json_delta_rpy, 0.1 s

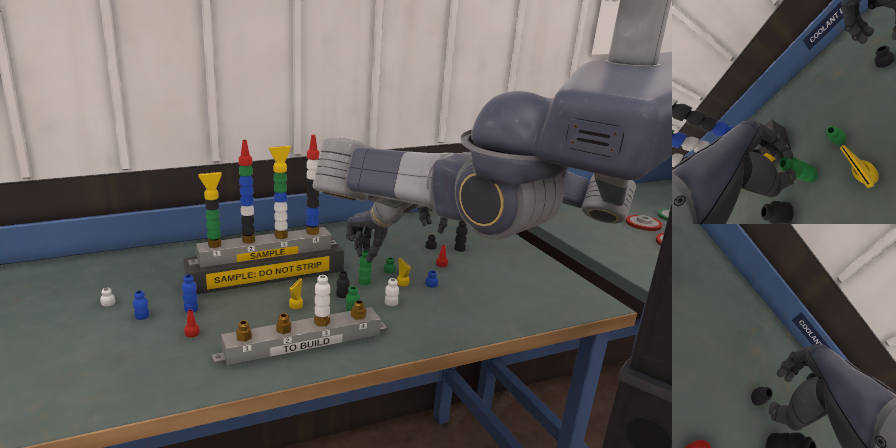R 568 -413 918, 5 -12 -99, 96 -25 8, 38, tips 15 20 124, 24 73 125, 7 74 125, -10 40 66, -21 39 60. L 570 -132 929, 12 6 -99, -92 38 -9, 13, tips 15 -33 125, 24 -61 125, 6 -62 125, -10 -40 65, -21 -39 59. Base. Camera -221 866 1555, 61 -68 -40, -74 -67 2

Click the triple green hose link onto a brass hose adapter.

{"right": {"grip": 0.39}, "left": {"grip": 0.00, "ring": {"ring_x": 0.0, "ring_y": 0.0, "ring_z": -1.6}, "little": {"little_x": 0.1, "little_y": 0.0, "little_z": -1.3}}}
